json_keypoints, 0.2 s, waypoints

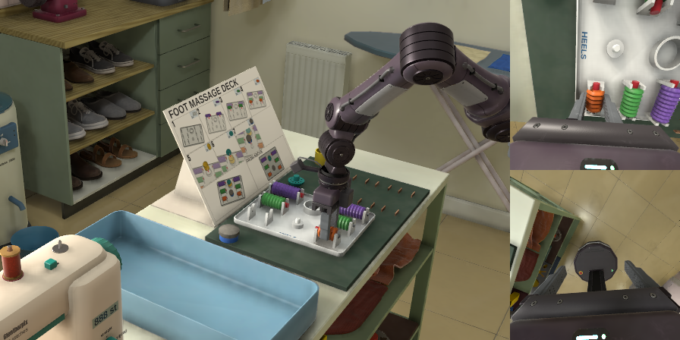R 375 -21 136, 0 0 -100, 0 -100 0, 110. L 140 554 48, 0 -1 -100, 83 -56 0, 30. Base. Camera -1269 884 897, 89 -10 -44, -9 -100 5
{"right": {"points": [375.4, -20.5, 255.7, 375.1, 44.2, 135.5, 375.1, -85.8, 135.9]}, "left": {"points": [139.8, 554.6, 168.0, 160.4, 539.8, 48.0, 118.8, 567.7, 47.9]}, "base": [0.0, 0.0, 0.000]}

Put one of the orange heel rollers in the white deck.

{"right": {"points": [374.9, -21.1, 255.9, 374.8, 43.8, 135.8, 374.8, -86.2, 136.0]}, "left": {"points": [138.9, 554.2, 163.8, 156.3, 541.9, 43.8, 121.3, 565.3, 43.7]}, "base": [0.1, -0.1, 0.000]}
